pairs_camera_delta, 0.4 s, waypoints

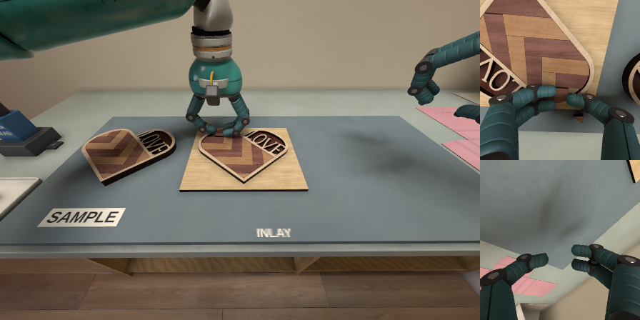R 312 -83 249, 5 43 90, -69 -64 34, 31, tips 0 -25 130, 12 23 131, -12 23 131. L -42 -60 355, -1 69 72, -100 0 -1, 13, tips 0 17 130, 12 -13 131, -12 -13 131. Base. Head 0 45. Camera 238, 0 -71 -71

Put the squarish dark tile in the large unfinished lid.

R: position x=+0 y=+0 z=+0 grip=+1 thumb thumb_x=+0 thumb_y=-1 thumb_z=+0 index index_x=+0 index_y=+0 index_z=+0 middle middle_x=+0 middle_y=+0 middle_z=+0 | L: position x=+0 y=+0 z=+0 grip=+9 thumb thumb_x=+0 thumb_y=+5 thumb_z=+0 index index_x=+0 index_y=-7 index_z=+0 middle middle_x=+0 middle_y=-6 middle_z=+0 | head pan=+0.1 tilt=-0.1
